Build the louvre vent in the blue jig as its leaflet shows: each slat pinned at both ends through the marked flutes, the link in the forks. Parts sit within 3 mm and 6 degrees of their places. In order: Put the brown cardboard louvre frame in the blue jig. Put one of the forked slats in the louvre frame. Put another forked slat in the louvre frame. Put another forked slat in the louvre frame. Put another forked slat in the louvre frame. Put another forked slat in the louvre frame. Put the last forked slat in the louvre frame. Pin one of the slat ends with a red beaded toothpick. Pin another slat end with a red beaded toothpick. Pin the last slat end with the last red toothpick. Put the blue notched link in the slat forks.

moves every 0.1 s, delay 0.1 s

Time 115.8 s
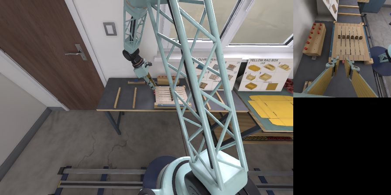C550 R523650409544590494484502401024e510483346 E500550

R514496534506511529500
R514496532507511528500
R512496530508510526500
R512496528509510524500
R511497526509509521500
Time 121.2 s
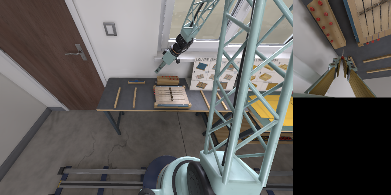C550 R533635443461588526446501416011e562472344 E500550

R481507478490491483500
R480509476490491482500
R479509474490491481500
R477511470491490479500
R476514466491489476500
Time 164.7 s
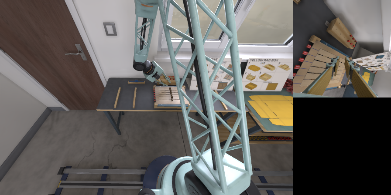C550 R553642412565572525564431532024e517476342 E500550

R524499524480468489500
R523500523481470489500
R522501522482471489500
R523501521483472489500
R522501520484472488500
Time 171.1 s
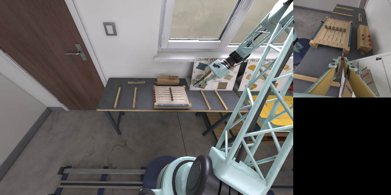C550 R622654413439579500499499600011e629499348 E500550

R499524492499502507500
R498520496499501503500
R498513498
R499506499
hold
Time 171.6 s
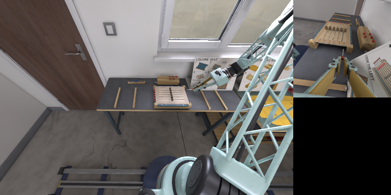C550 R622663409429570502503500600011e639510351 E500550

hold
R500500500
hold
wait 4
R499500500
R496500500
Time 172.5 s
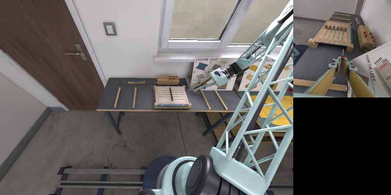C550 R622664409430571502503500600011e638510351 E500550

R494500500
R494500500
R495500500
R494500500
R494500500
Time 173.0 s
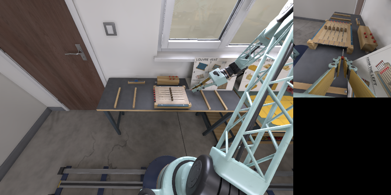C550 R619664409430571502503500600011e637509351 E500550

R494500500
R494500501
R493500501
R500500500
hold
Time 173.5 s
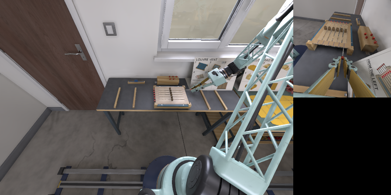C550 R617664409430571502503500600011e635508352 E500550

hold
hold
hold
hold
R503500501
R507500501
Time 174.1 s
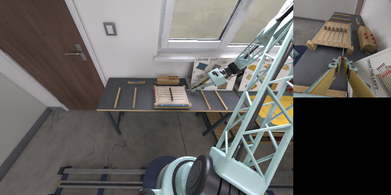C550 R618664409430571502503500600011e636509351 E500550

R511500501500499500500
R512499500
R511500499
R508500500
hold
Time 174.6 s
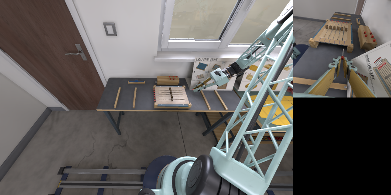C550 R623664409430571501502500600011e639510351 E500550

hold
hold
hold
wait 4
R499500500
R497500500
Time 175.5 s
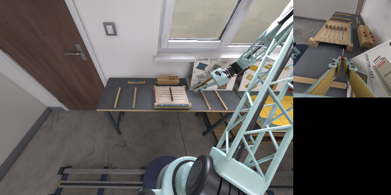C550 R623664409430571501502500600011e639511351 E500550

R495500500
R494499500
R494499500
R494500500
R494500500500501500500
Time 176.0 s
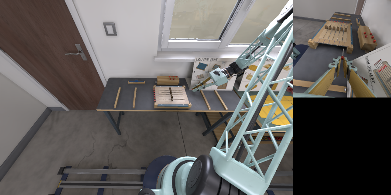C550 R621664410430571501502500600011e638510351 E500550

R494500499
R494500499
R494500500
R495499500
R495500500
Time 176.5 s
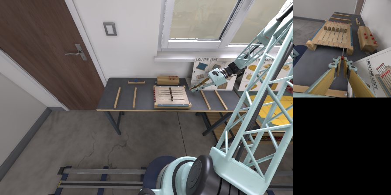C550 R618664409430571502503500600011e636509351 E500550

R494500500
R493500501
R494499500
R494500500
R494500500
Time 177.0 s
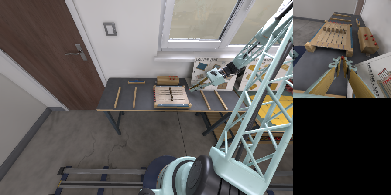C550 R615664409430571502503500600011e634508352 E500550

R494500500
R494500500
R494500500
R494500500
R495500500
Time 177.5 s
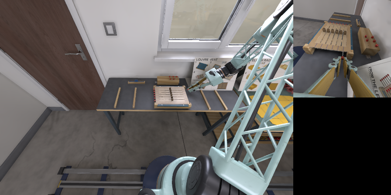C550 R611664410430571502503500600011e633507352 E500550

R494500500
R494500500
R494500500
R494500500
R494500500
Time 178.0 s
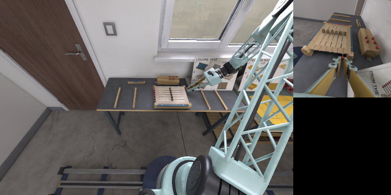C550 R608664410430571502503500600011e631506353 E500550

R494500500
R494500500
R494500500
R494500500
R495500499
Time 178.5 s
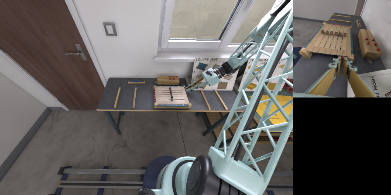C550 R605664410430571502503500600011e629505353 E500550

R497500499
hold
R498500500
hold
R500500500
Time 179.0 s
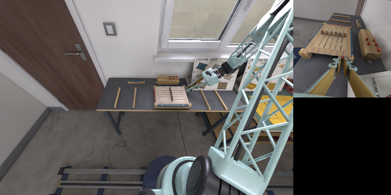C550 R604664410430571502503500600011e628505354 E500550

hold
hold
hold
R500500500
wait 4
R500500500500500500510
R500500500500500500504
hold
hold
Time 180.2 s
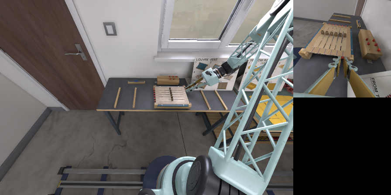C550 R605664410430571502503500600015e629505354 E500550

hold
hold
R503495500
R506489499
R506477500500500499500
R502469501500499498509
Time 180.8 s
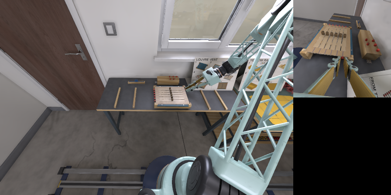C550 R606662410430571502503500600015e629504353 E500550

R497470503500498495500
R494479506500496491500
R489489510501494485500
R486495513502492480500
R483497516502490475500
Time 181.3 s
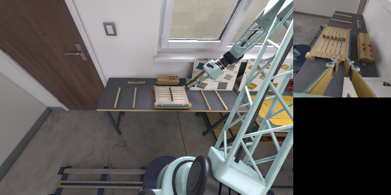C550 R604650412439579500499499600024e618491348 E500550

R482497519503488471500
R480496521504488469500
R480496520506488469500
R481496519507489471500
R483495518507490474500
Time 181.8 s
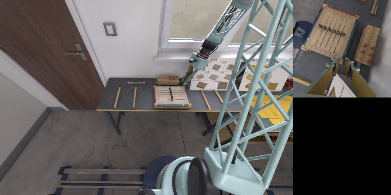C550 R595648421482598496479500598024e588479347 E500550

R485496517507491477500
R485497515507491480500
R486498514508492481500
R487498513508492483500
R487497512508492484500
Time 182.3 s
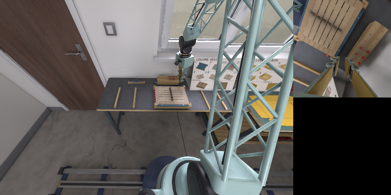C550 R588646429520598508463500593024e565474346 E500550

R488497512508492485500
R488498512508492486500
R489498511509492487500
R489498511509492486500
R488498511509492486500
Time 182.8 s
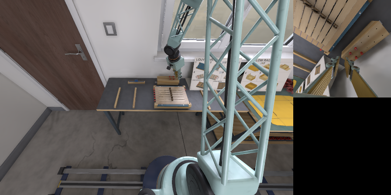C550 R582645435541588524450499587024e551474347 E500550

R487499513509492486500
R489502511508493487500
R491507509507494490500
R494512506505496493500
R497512503
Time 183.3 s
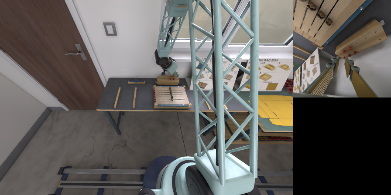C550 R577645441554574541440500580024e540479351 E500550

R499509501
R500504499
R500502500
hold
hold
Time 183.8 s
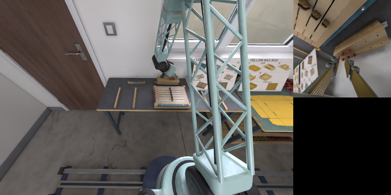C550 R576649442556571543438500579024e537483355 E500550

hold
R500503500
R500506500
R500510500
R500511500
R500509500
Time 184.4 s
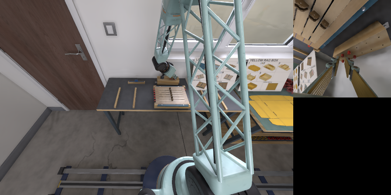C550 R576652442556571543438500579024e537484356 E500550

R500506500
R499503500
hold
R500500500
R500500500500500500476
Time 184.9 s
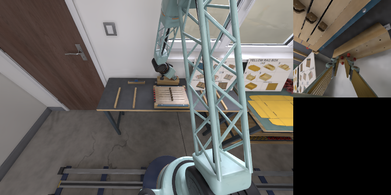C550 R576654442556571543438500579024e537487358 E500550

hold
R500500500
hold
hold
hold
hold
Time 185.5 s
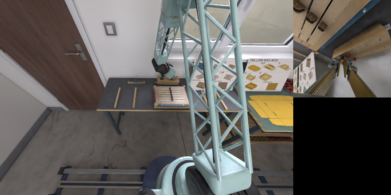C550 R576654442556571543438500579011e537487358 E500550

hold
R500491500
R500480500
R500465500
R501458500
R504462499498502502500
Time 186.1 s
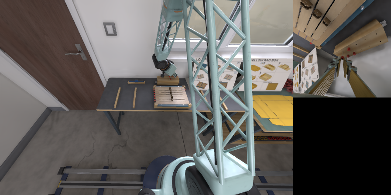C550 R576645442555571544438500579011e538481353 E500550

R508473497496504505500
R515487495494507509500
R519495492492508512500
R521502492491509514500
R520503491491509514500
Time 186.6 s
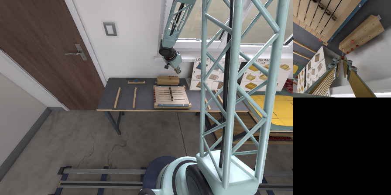C550 R582635439549581532446500584011e546471343 E500550

R520503490491509515500
R521504489491508515500
R522505489492508516500
R523507487492509516500
R524508485492509518500
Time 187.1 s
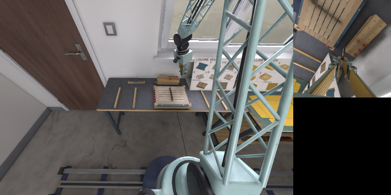C550 R593637433529595513460500592011e561470342 E500550

R525510483491510520500
R527511481491510522500
R528513479492510523500
R529515477493510525500
R528516475494510526500
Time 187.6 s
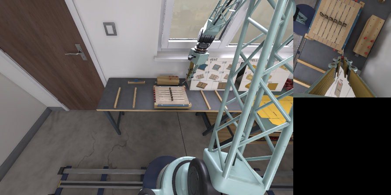C550 R605642424495600498476501597011e583475344 E500550

R527519474495511528500
R526519472496511529500
R524519473498510528500
R520518475498509526500
R516518477498508522500
